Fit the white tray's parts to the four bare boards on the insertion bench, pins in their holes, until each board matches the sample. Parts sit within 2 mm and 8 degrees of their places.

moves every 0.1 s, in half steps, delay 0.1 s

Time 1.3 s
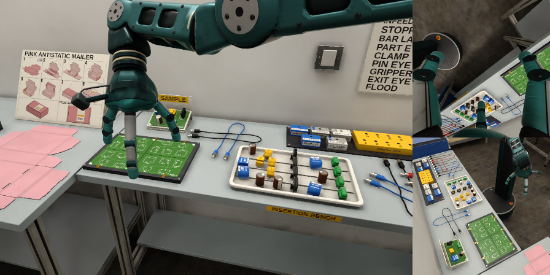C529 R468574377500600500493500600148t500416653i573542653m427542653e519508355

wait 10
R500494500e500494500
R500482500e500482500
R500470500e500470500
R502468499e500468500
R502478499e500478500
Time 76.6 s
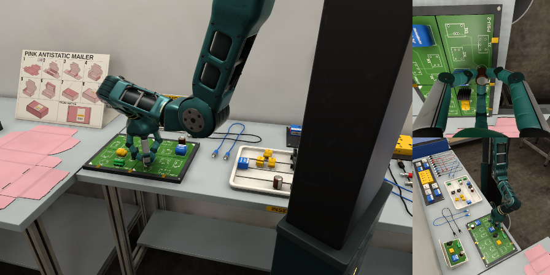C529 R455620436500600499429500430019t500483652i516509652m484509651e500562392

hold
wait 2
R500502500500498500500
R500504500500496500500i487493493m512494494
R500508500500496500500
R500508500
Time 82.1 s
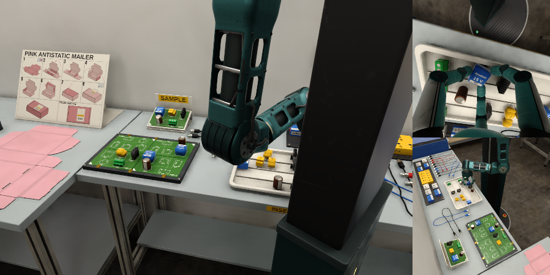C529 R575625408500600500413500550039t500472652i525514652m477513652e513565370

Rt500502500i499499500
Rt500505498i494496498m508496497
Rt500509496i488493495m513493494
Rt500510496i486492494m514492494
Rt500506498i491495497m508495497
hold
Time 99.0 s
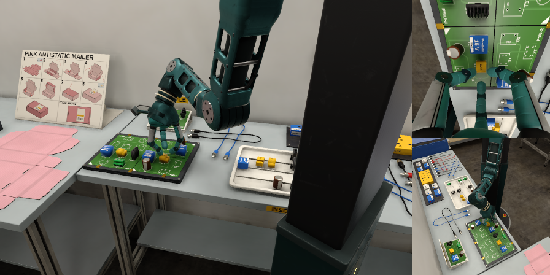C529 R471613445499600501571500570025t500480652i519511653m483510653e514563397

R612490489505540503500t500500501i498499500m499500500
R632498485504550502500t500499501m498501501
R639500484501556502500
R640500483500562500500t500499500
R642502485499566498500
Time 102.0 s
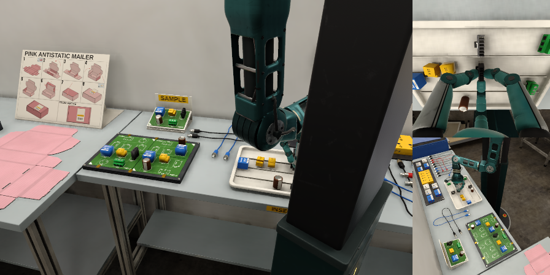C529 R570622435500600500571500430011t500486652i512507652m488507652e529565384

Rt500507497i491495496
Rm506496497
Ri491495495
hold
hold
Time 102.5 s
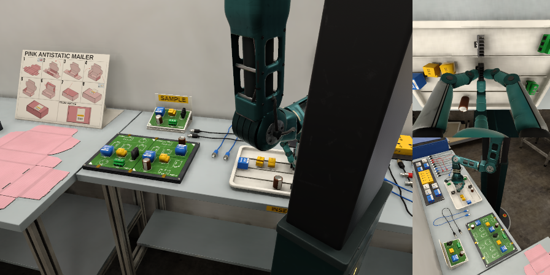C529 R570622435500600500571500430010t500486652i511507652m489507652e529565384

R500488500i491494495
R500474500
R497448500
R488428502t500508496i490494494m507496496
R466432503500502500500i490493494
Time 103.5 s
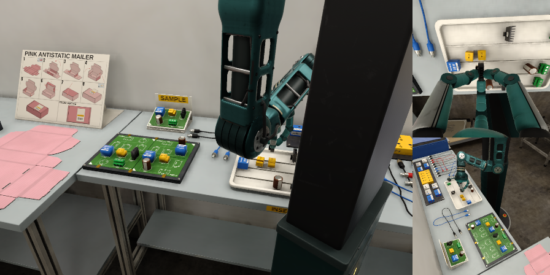C529 R544606437501600501569500428009t500487652i511506652m489506652e517565373

R356500507503492500500t500508496i489492493
R359500507503490500500i490493494
R357502508504490502500i490493494
R356502507503492503500i491493494m507496496
R357502508503496503500i491493494
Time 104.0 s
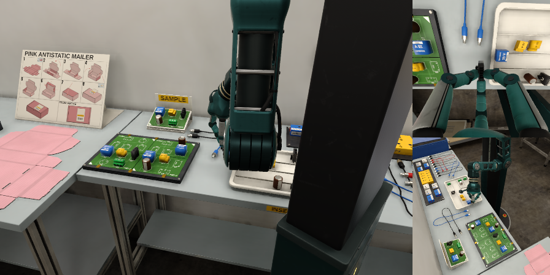C529 R508606438502600502574500433009t500487652i511506652m489506651e524563361

R360504508504500502500i491493494
R377516507504504502500i490492494
R402530505503506503500i489492493
R440550504i489491493
R470560502i489491493
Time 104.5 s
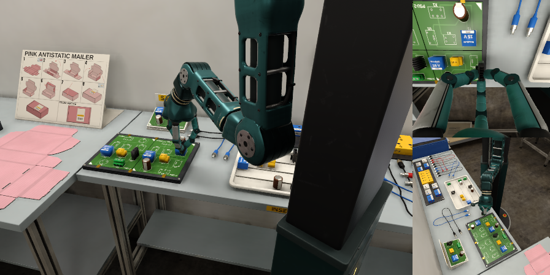C529 R480612439501600504573502431009t500487652i511506652m489506651e529565370

R490548501i489491493
R497528500i490491493
R501512502i490491493
Ri490491493
Rt501509496i490491494
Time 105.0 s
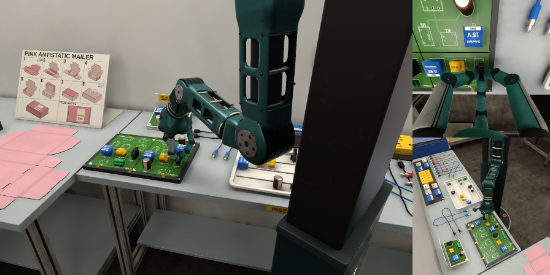C529 R479619439501600504572503431009t500487652i511506652m489506651e529565370

Ri490491494
R500500500i490491494
R500502500500502497500i489491493
R499506498i489491493m507496497
R497508500i490491493
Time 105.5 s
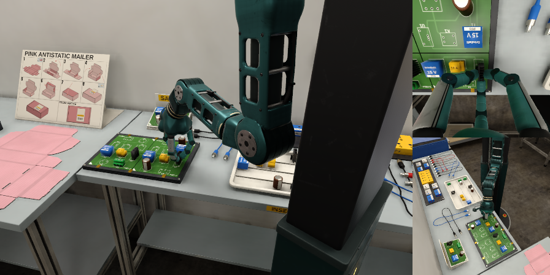C529 R479619439502600505572502431009t500487652i511506652m489506651e529565371

R498508501i490491494
Rt501508496i490491494m506496497
Ri491491494
Ri491492494m505497497
Ri491492494
Ri491492494
Ri491492494
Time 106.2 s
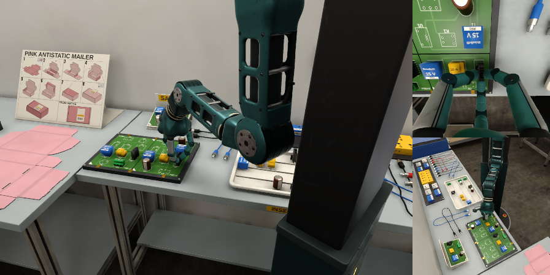C529 R479620439502600505572502431010t500487652i511506652m489506652e529565371

Rt500506497i493493496m504498498
R502502499t500502499i498498498m501499499
R502504499t500499500i501500500m499500500
Rt500499500i501501500m499501500
Rt500498500i501501500m498501500
R498500501t500498500i502501500m498501500
Rt500496500i503502500m497502500
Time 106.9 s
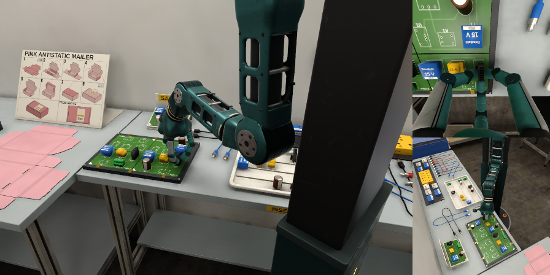C529 R479621439502600505572502431013t500485652i513507653m487507652e529565371

hold
Ri503502500m498501500
Rm498501501
hold
hold
R500486500
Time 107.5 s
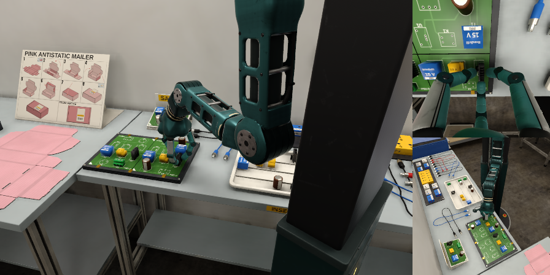C529 R479621439502600505572502431022t500481652i517510652m484509652e529565371

R504472499t500497500i502501500m497502500
R518460500499504498500t500492500i507504500m492504500
R537458500497508500500t500488500i510506500m489506500
R571470503497518500500t500490500i509505500
R603488504494526500500
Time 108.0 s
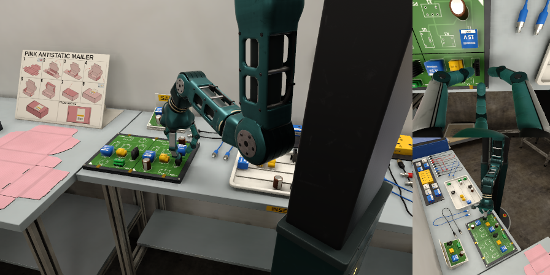C529 R484613439502600504569501428039t500471652i524514652m476514653e529564368

R629498503494536500500
R639502503496542501500
R639502500498546501500
R629504501500546500500
R602514500500536500500
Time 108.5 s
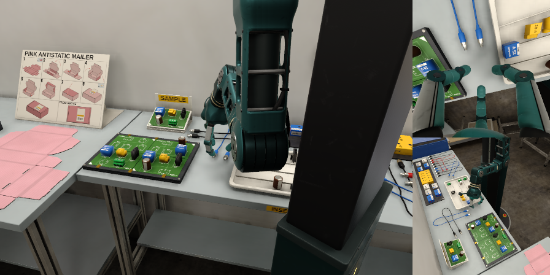C529 R514612440500600500544500410047t500468652i528516652m472516653e523563359

R570528499500526500500
R537530500
R516526500500506497500
hold
hold
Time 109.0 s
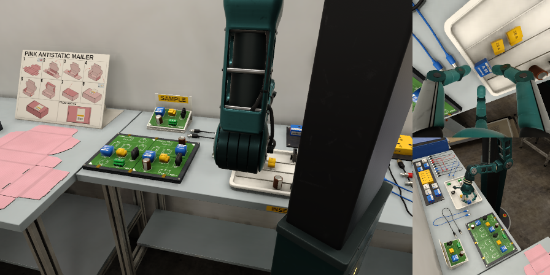C529 R530617440499600500526500403047t500468652i528516652m472516653e517563360

hold
hold
R500502500
hold
hold
hold
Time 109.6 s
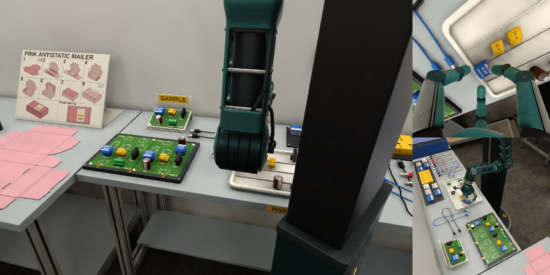C529 R530618440500600500525500403047t500468652i528516652m472516653e517563359

R500504500500498500500
R501510502
R503522500
R503530500t500503500i498499500m503498500
R500526500t500505500i496498500m505497500
R500516500t500505500
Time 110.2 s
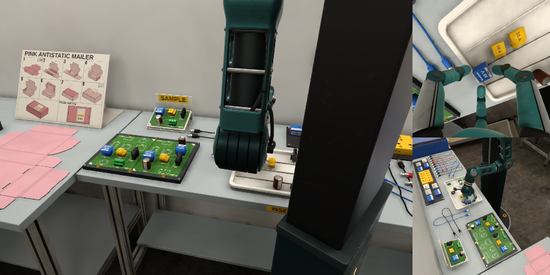C529 R530622440500600500526500403047t500468652i528516652m473516653e517563360

Rt500505500i496498500m505497500
Rt500505500i496498500m500500499
Rt500502500i498499500m501499499
Rt500504498i495497498m507496497
Rt500507497i491495496m512493496
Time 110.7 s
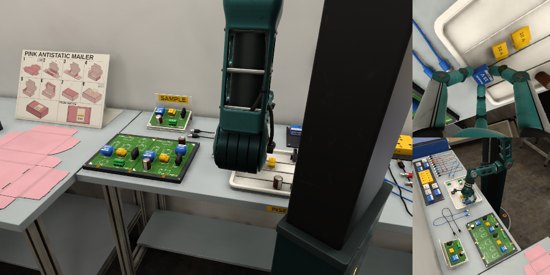C529 R530624440500600500526500403037t500474653i523513653m476514652e517563360

Ri491495496m512493496
hold
Rm510494496
hold
hold
R500488500
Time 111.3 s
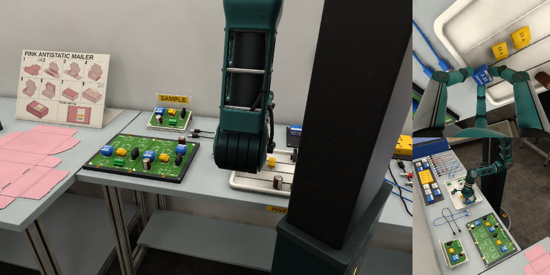C529 R530624440500600500526500403034t500475652i522513652m478513652e517563360

R498474501500498500500
R493448504500494500500
R481428506500486500500
R452428514500468500500t500508497i491495496m511493495
R423446523498448501500t500509496i490494495m513492494
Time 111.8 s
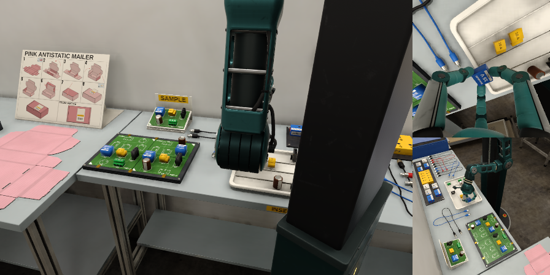C529 R527613441500600500533500406034t500475652i522513652m478513652e518563360

R394470535498428501500t500510496i488494495m514491494
R376490539498418501500m514491494
R365500541498418501500m514491494
R360500542498420501500m513491494
R360500542500424503500
